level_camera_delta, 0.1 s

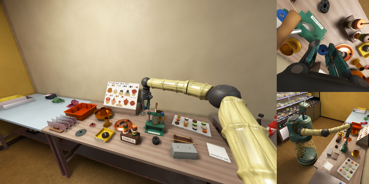R 67 404 753, 0 100 1, -97 0 -22, 27. Base. Camera 1452, 0 32 95, 100 0 0

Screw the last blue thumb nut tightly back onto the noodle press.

R527487505500478499494 B500500500
